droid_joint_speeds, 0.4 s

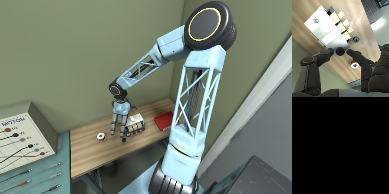R joints 64 31 70 131 -40 46 -97, 520 -45 975, -1 2 -100, -65 76 2, 38, tips 0 -32 176, 30 122 159, 0 30 178, -30 123 159. Torso joints 488. Camera 8 153 1647, 61 -44 -66, -59 -81 0

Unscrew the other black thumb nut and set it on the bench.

[-0.05, -0.06, -0.09, 0.01, 0.07, -0.06, 0.27, 0.75, 0.000, 0.000, 0.000, 0.000, 0.003, -0.001, 0.000, 0.000, 0.000, 0.000, 0.004, -0.001, 0.000]
